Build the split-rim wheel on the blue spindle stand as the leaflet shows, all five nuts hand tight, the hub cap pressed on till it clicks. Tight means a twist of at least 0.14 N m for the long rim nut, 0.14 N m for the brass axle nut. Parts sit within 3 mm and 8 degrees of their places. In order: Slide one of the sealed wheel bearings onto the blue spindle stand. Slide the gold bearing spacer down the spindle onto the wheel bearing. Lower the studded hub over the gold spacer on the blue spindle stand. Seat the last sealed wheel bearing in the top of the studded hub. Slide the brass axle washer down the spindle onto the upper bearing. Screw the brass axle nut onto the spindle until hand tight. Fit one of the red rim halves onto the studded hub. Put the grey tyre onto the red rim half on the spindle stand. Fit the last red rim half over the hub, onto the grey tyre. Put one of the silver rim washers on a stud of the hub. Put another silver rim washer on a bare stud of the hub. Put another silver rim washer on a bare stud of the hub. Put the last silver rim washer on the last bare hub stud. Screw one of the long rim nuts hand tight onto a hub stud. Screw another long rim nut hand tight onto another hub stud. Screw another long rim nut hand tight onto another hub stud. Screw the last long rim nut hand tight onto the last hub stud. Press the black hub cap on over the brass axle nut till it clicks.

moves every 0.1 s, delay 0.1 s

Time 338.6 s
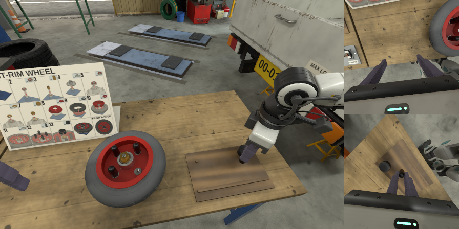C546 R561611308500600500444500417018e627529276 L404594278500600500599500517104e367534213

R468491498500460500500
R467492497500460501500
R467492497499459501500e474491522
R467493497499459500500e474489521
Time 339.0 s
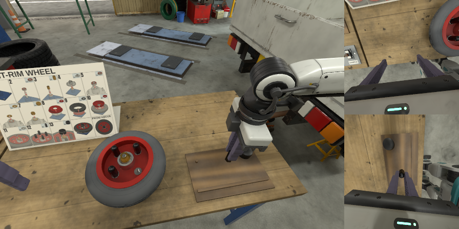C546 R547607306501600500503500400018e617524287 L404594278500600500599500517104e367534213

R467492497500460501500
R468492496500460501500
R468493496500460501500
R467493497500459500500
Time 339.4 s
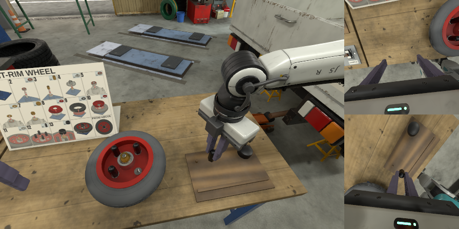C546 R533603305501600500561499421018e605520296 L404594278500600500599500517104e367534213

R467493497499459500500e470494514
R468493497499460500500
R468492497500460501500
R468492497500459501500
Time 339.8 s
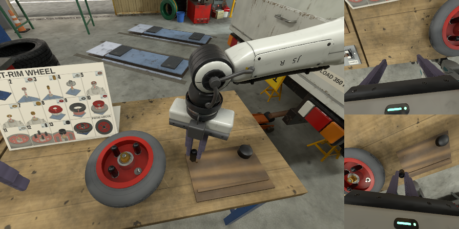C546 R518600304501600499596499472018e591518303 L404594278500600500599500517104e367534213

R467493497500459501500
R467493497500460500500e468499507
R468493497500460500500e468498505
R467494497500459501500e469502504
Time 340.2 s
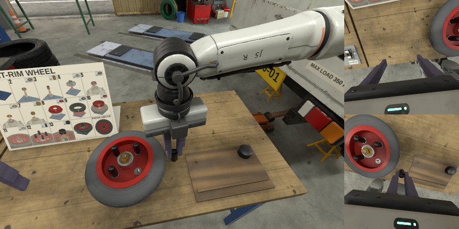C546 R504597302501600500594499533018e577519307 L404594278500600500599500517104e367534213

R467496496500459501500e469504503
R467497496500459500500e468505502
R467498497500460500500e467504500
R468498497500462501500
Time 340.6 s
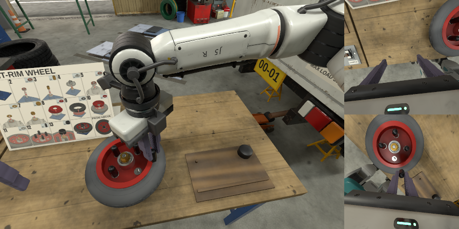C546 R489595301501600499556500583018e562520308 L404594278500600500599500517104e367534213

R472499497500466501500
R484499499500479501500
R495499500
hold
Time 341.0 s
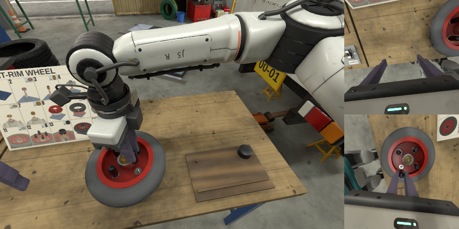C546 R478594300501600499512501599018e552522308 L404594278500600500599500517104e367534213

hold
R500510499
R500520497
R500522497500499500500
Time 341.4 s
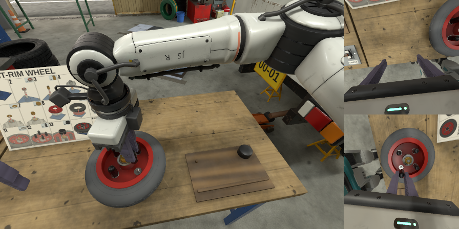C546 R477596300500600500512500599018e552523308 L404594278500600500599500517104e367534213

R500519499
R501515500
R500511500
R500508500
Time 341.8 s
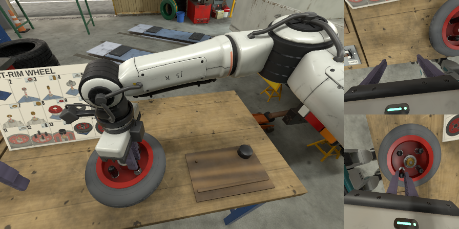C546 R477605299500600500511500599018e551528309 L404594278500600500599500517104e367534213

R500506500
R500505500
R500505500
R500505500
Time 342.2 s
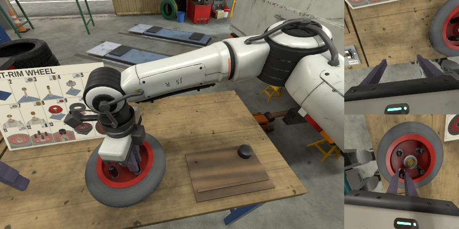C546 R478608299500600500511500599018e551529309 L404594278500600500599500517104e367534213

R500505500500504500500
R500504500500524500500
R501502500500544499500
R501502500500553499500
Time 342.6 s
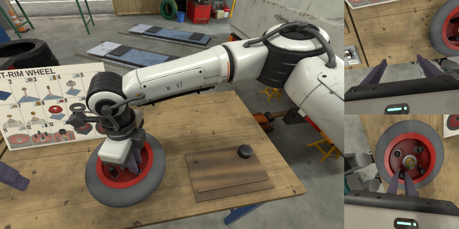C546 R477610299500600500527500596018e551530309 L404594278500600500599500517104e367534213

R501502500500555499500e498494499
R501502500500555499500
R501502501500555499500
R501502501500555499500
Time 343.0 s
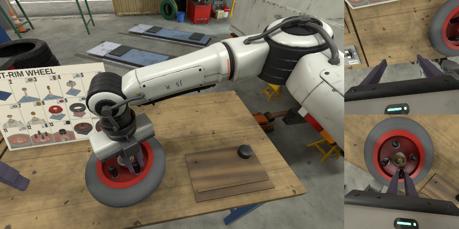C546 R477610299500600500588500547018e550528309 L404594278500600500599500517104e367534213

R501502501500555499500
R501502501500555499500
R501502501500555499500e497492498
R501502501500555499500
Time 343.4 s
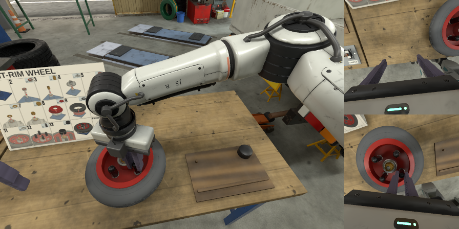C546 R477610299500600500594500466018e550527309 L404594278500600500599500517104e367534213

R501502501500555499500
R501502501500555499500
R502502501500555499500
R502502501500555499500
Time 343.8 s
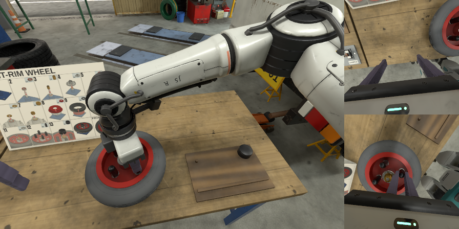C546 R477609299500600500538500408018e549523308 L404594278500600500599500517104e367534213

R502502501500555499500
R502502501500555499500
R502502501500555499500e496490497
R502502501500555499500
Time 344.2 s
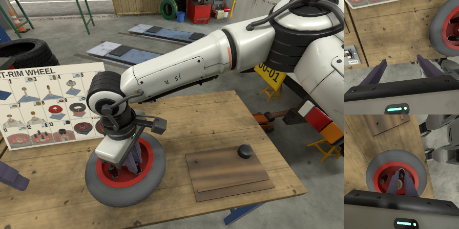C546 R477609299499600500457499410018e549521307 L404594278500600500599500517104e367534213

R502502501500555499500
R502502500500555499500
R501501500500555499500
R501501500500555499500
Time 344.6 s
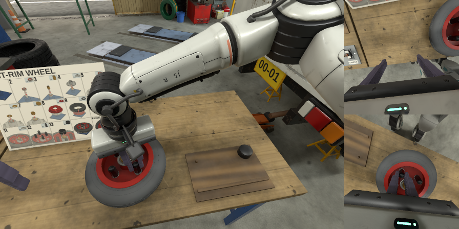C546 R477610299499600500404499471018e548517306 L404594278500600500599500517104e367534213

R501502500500555499500
R501502500500555499500
R501501501500553499500
R501501501500547499500e494488494
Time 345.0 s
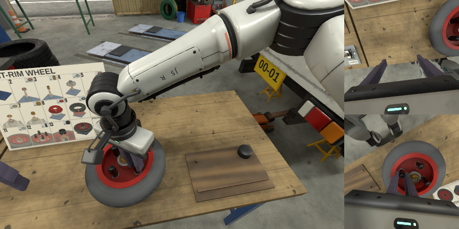C546 R477610299500600500415500552018e546513304 L404594278500600500599500517104e367534213

R501501501500539499500
R501501501500523499500
hold
hold
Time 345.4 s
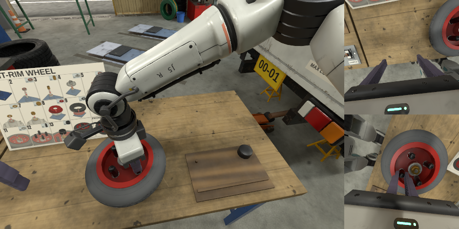C546 R478610299500600500456500590018e544509302 L404594278500600500599500517104e367534213

R500500500500500500500
hold
hold
hold
R500500500500500500510
R500500500500500500509
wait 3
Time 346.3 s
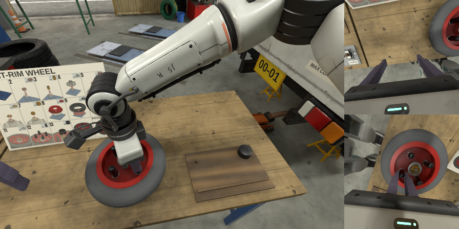C546 R478610299500600500457500590020e544508302 L404594278500600500599500517104e367534213

hold
R500500500500498500500
R500501500500481500500
R501502500500459500500
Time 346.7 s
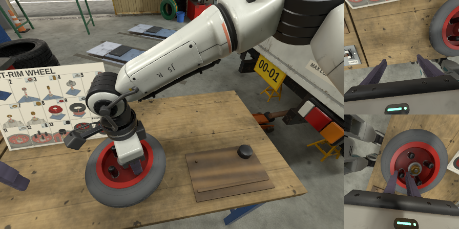C546 R478610299500600500452500588027e544508302 L404594278500600500599500517104e367534213

R501501501500448500500
R500500500500446500500
R500500500500446500500
R500500500500446500500
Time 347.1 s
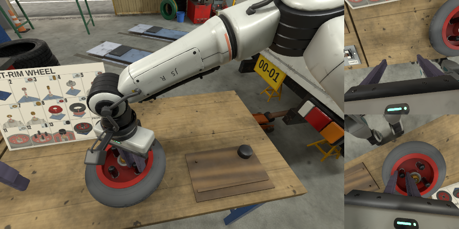C546 R478610299500600500404500529027e546513305 L404594278500600500599500517104e367534213

R500500500500446500500
R500500500500446500500
R499500500500445500500
R500500500500445500500
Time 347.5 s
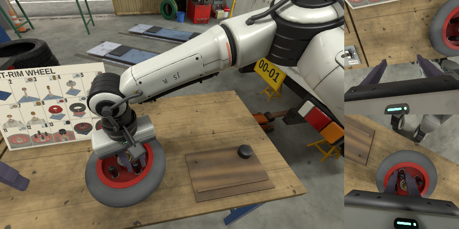C546 R478610299500600500414500449027e548518306 L404594278500600500599500517104e367534213

R500500500499446500500
R500501500499446500500e501504501
R500501500500446500500
R500500500500446500500
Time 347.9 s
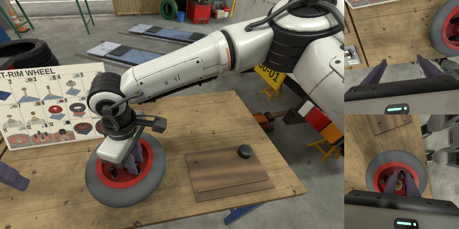C546 R478610299500600500481500402027e549521307 L404594278500600500599500517104e367534213

R500500500500446500500
R500500500500446500500
R500500499499445500500
R500500500499445500500
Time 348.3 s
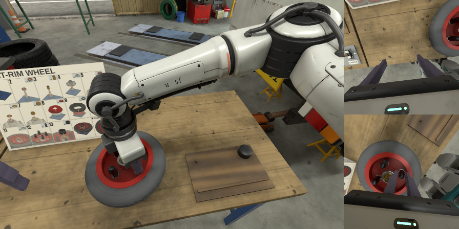C546 R478610299500600500559500420027e550524308 L404594278500600500599500517104e367534213

R500500500500446500500
R500500500500446500500
R500500500500446500500
R500500500500446500500
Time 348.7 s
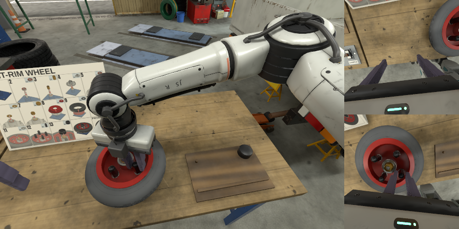C546 R478610299500600500600500490027e550527309 L404594278500600500599500517104e367534213

R500500500500446500500e500500500
R500500500499446500500
R500500500500454500500
R500501501500465500500
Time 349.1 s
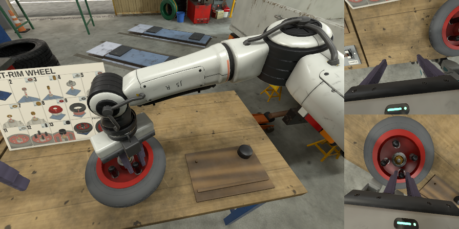C546 R478610299500600499576500566027e551529309 L404594278500600500599500517104e367534213

R500500500500479500500
hold
R500500500500499500500
R500500500500500500481
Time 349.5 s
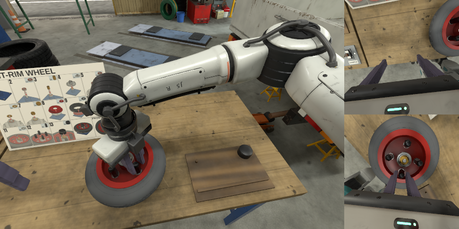C546 R478610299500600500556500583027e551530309 L404594278500600500599500517104e367534213

R500500500
hold
hold
R500500501500502500500
R500500501500519500500
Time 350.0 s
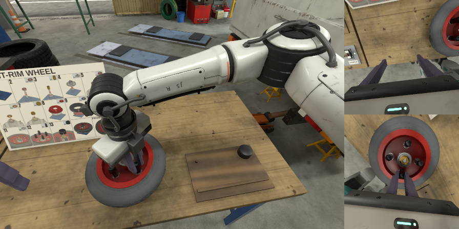C546 R478610299500600500556500583018e551530309 L404594278500600500599500517104e367534213

R500500501500541499500
R500500501501552499500
R501500501501554500500
R501500501501554500500
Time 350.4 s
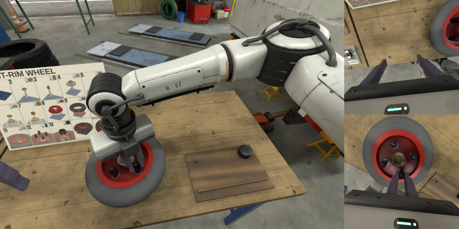C546 R478610299501600500590500544018e550529309 L404594278500600500599500517104e367534213

R501500501500554499500e499493499
R501500501500554499500
R501500501501555499500
R501500501501555499500
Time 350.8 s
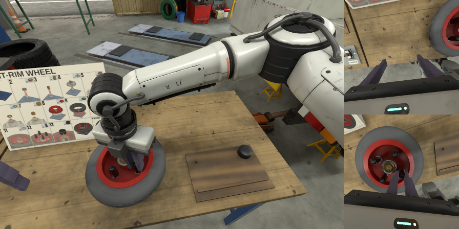C546 R478611299500600499593500464018e550527309 L404594278500600500599500517104e367534213

R501500500501554499500
R501500500501554499500
R501500500500554499500e498491498
R501500500500554499500
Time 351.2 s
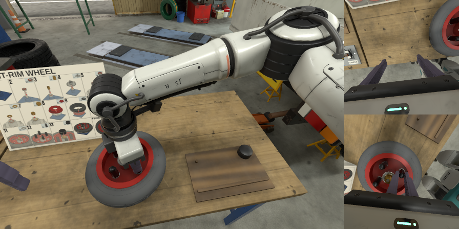C546 R477611299500600500536500407018e550525308 L404594278500600500599500517104e367534213

R501500500500554499500
R501500500500555499500
R501500499500555499500
R501500499500554499500
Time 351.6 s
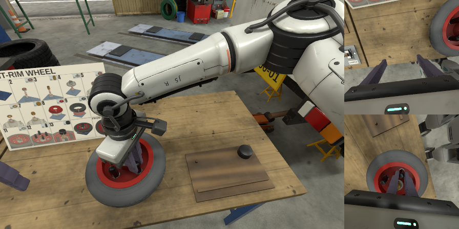C546 R477611300500600500455500411018e549522307 L404594278500600500599500517104e367534213

R501500499500554499500e496488496
R501500499500554499500
R501500499500554499500
R501500499500555499500
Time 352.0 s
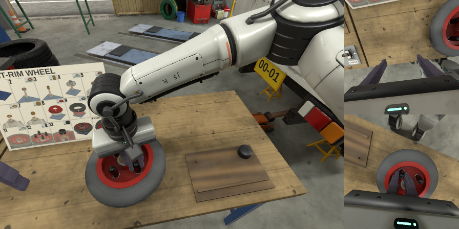C546 R478611300500600500404500473018e548517306 L404594278500600500599500517104e367534213

R501500499500555499500
R501500499500554499500
R500500499500553500500
R500500499500545500500
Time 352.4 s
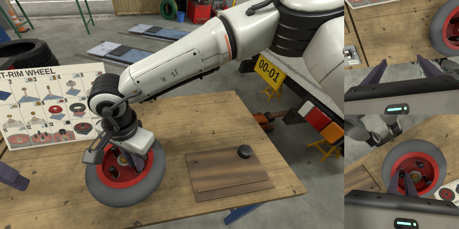C546 R478611300500600500416500554018e546513304 L404594278500600500599500517104e367534213

R500500500500534499510
R500500500500520500509
R500500500500509500500
hold
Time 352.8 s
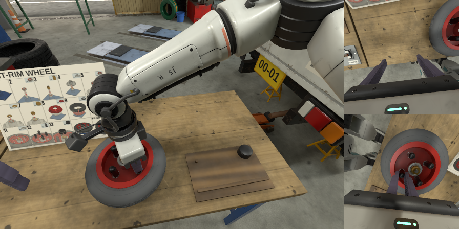C546 R478611300500600500454500589024e545510303 L404594278500600500599500517104e367534213

hold
hold
hold
hold
R500500500499477500500
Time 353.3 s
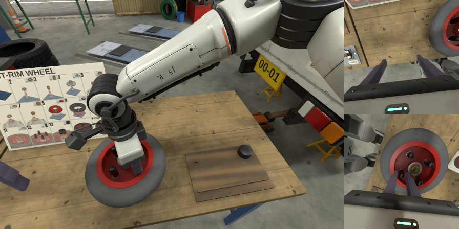C546 R478611300500600500457500590027e545510303 L404594278500600500599500517104e367534213

R500500500499454500500
R500500500500446500500
R500500500500445500500
R500500500500446500500
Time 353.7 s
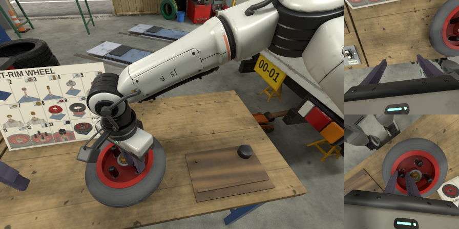C546 R478611299501600500410501544027e546514305 L404594278500600500599500517104e367534213

R500500500500446500500
R501500500500445500500
R500500500499446500500e503505502
R500500500499446500500
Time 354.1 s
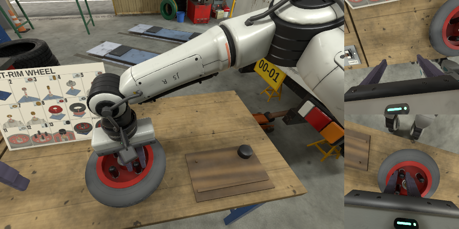C546 R478611300501600500407501463027e548518306 L404594278500600500599500517104e367534213

R500500500500446500500
R500501500500446500500
R500500500499445500500
R500500500499445500500
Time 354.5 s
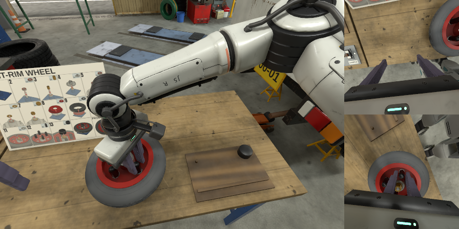C546 R478611300501600500464500407027e549521307 L404594278500600500599500517104e367534213

R500500500500446500500
R499500500500446501500
R500500500499446500500
R501500500499446500500
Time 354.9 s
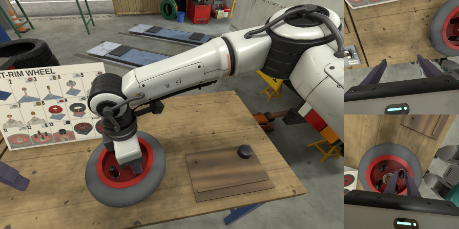C546 R478611300500600500545500411027e550525308 L404594278500600500599500517104e367534213

R500500500500446500500e499501500
R500501500500445500500
R500500500500445500500
R500500500500446500500
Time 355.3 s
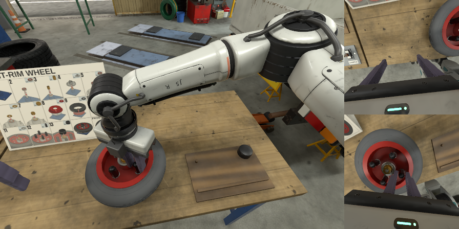C546 R478611300500600500597500474027e550527309 L404594278500600500599500517104e367534213

R500500500499446500500
R500500500499446500500
R500500500500448500500
R500500500500456500500
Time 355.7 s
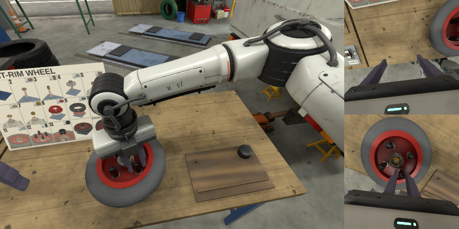C546 R478611300500600499585500553027e551529309 L404594278500600500599500517104e367534213

R500500500500467500500
R500500500500482500500
hold
hold
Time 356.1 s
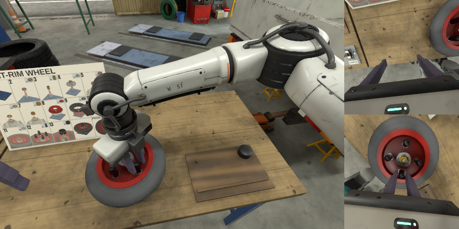C546 R478611300500600500556500583027e551531309 L404594278500600500599500517104e367534213

R500500500500500500481
hold
hold
hold
hold
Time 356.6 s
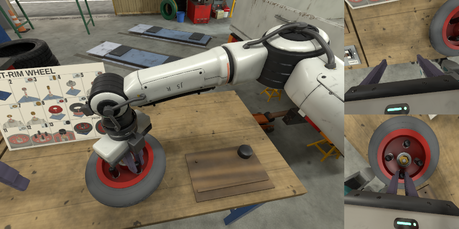C546 R478611300500600499556500583018e551531309 L404594278500600500599500517104e367534213

hold
R500500500500504500500
R500500500500523500500
R500500500501544500500e498494499
R500500500501553500500
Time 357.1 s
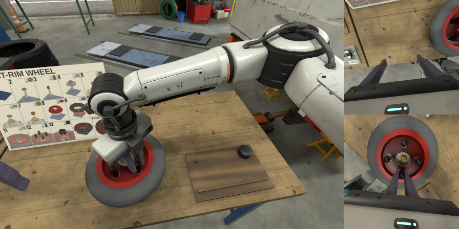C546 R478611300500600500568500573018e551530309 L404594278500600500599500517104e367534213

R500500501500554500500
R501500501500554500500
R501500501501554499500
R501500501501555499500e497491498
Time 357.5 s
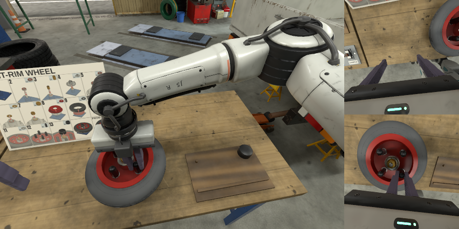C546 R478610299500600499600500500018e551528309 L404594278500600500599500517104e367534213

R501500501501555499500
R501500501500554499500
R501500500500554499500
R501500500501555499500
